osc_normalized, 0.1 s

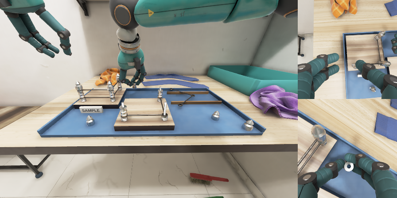R 596 59 72, 50 6 -86, 52 -82 24, 5, tips 0 -13 145, 12 3 145, -12 14 147. L 520 257 195, 45 -5 -89, -11 -99 0, 29, tips 0 23 145, 12 -23 147, -12 -22 146. Base. Head -1 28. Camera 193 -1 202, 89 -1 -46, -1 -100 0

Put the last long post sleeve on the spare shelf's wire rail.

[-0.006, 0.000, 0.044, 0.000, 0.000, 0.000, 1.00, 0.000, 0.000, 0.000, 0.000, 0.000, 0.000, 0.000, 0.000, 0.000, 0.000, 0.000, 0.000, 0.000, 0.000, 0.000, 0.55, 0.000, 0.000, 0.000, 0.000, 0.000, 0.000, 0.000, 0.000, 0.000, 0.000, 0.000, 0.000, 0.000, 0.000]
